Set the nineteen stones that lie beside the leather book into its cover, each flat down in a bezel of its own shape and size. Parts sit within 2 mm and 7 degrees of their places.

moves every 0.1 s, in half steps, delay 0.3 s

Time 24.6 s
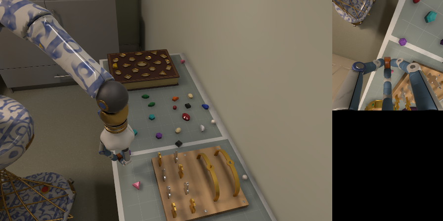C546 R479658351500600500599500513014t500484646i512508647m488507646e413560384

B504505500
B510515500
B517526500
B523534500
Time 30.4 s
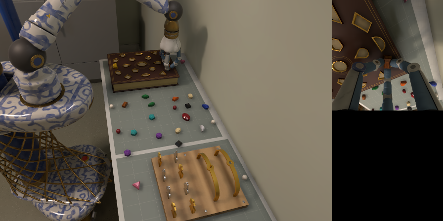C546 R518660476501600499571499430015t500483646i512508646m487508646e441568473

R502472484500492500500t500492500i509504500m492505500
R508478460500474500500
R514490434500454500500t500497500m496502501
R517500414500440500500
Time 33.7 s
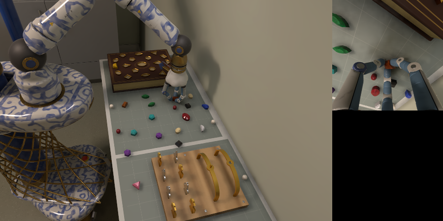C546 R524673438500600499597501525015t500484647i514508647m487507647e457567451

R472450518500502500500
R454454530
R438460540500504500500
R422468553500504502500
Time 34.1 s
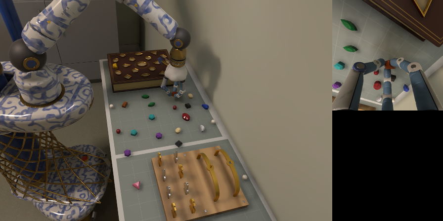C546 R523667439500600499597500525015t500484647i514508646m487507647e453564451

R410474561500504502500
R402482567500506502500
R398490569500506502500e420464509
R396494571500504502500e424468507
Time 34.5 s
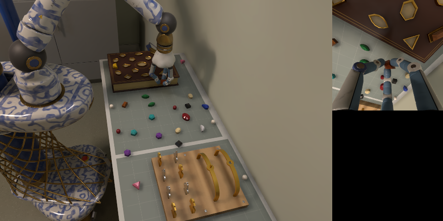C546 R508658449500600500597500522015t500484647i514507646m487507647e440554453

R396498571500504502500e428472496
R400500567500504502500
R410502559500504502500
R432502544500504502500
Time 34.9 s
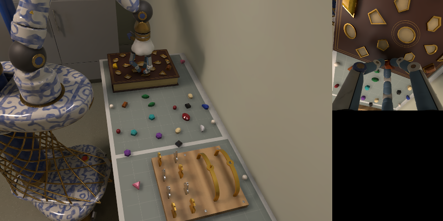C546 R487656464501600500598499519015t500484647i514507646m487507647e423546454

R456504528
R480506514
R496508506
hold
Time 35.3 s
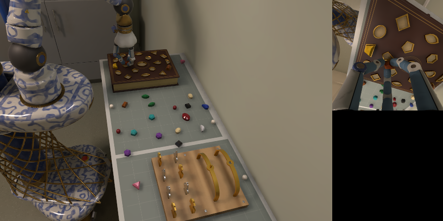C546 R470656475501600499599499516015t500484647i514507646m487507647e411542452

hold
hold
hold
R500502500
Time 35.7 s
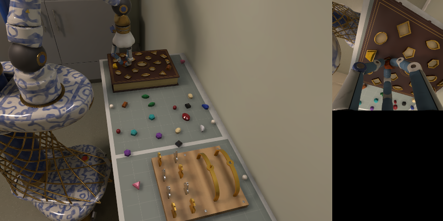C546 R468658476500600500599500516015t500484647i514507646m487507647e411542453

R500506500
R500508500
R500508500
R500508500
R500506500
R500504500
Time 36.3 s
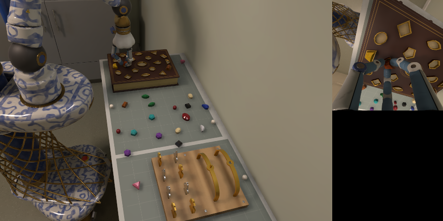C546 R468659476500600500599500516015t500484647i514507646m487507647e411542453

hold
hold
R500502500t500504498i495498498m505498498
Rt500501499i498499499m502499499
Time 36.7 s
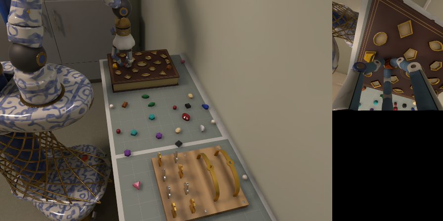C546 R468660476500600500599500516015t500484647i514507646m487507647e412543454

Rt500499500i501500500m499500500
R500500498t500499500i501500500m499501500
R500496498t500498500i502501500m498501500
R500492498t500497500i502501500m498501500
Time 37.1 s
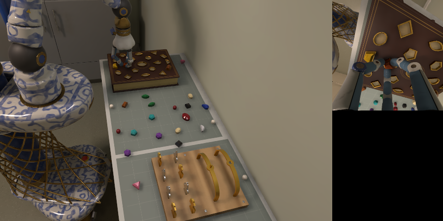C546 R468660476500600500599500516016t500483646i514508647m486507647e412543454

R504480494t500494500i505503500m495503500
R510472486500504500500t500492500i507505500m492505500
R526478462500516500500t500493500
R546490436500528500500i504503500
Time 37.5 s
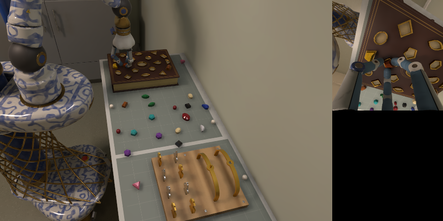C546 R468659476500600500599500516021t500481647i516509647m484508647e412542454

R561496414500538500500e530508504
R571500402500546500500m499501500
R569508404498546500500
R561518412498540500500
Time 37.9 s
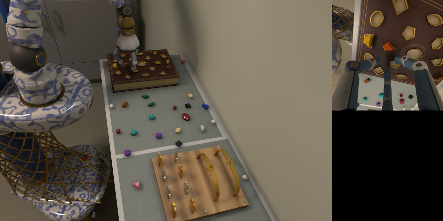C546 R475655466500600500600500501037t500473647i523513647m477513647e413541450

R550532430500534498500
R538544448500530498500
R522546468498522500500
R510540484498514500500
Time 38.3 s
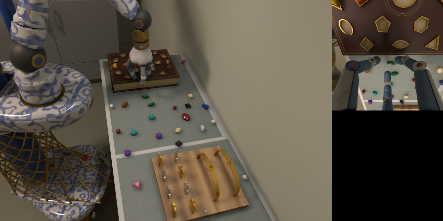C546 R489658446499600500595501470038t500473647i523513647m477513647e423545452

R502528494500506498500
R500514498
R500504500
hold
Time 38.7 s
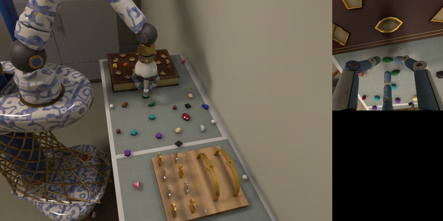C546 R493667440499600499590501456038t500473647i523513647m477513647e433551455

hold
R500512500t500505500i495497500m504498500
R500524500500502500500
R500524500t500505500i495497500m504497500
R498520500t500505500i495497500m504497500
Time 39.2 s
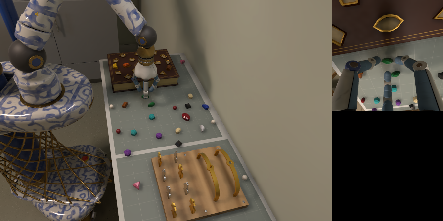C546 R493668440500600500590500456038t500473647i523513647m477513647e434551455

Rt500505500i495497500m504497500
R500504500t500505500i495497500m505498500
Rt500505500i495497500m505498500
Rt500505500i495497500m505498500
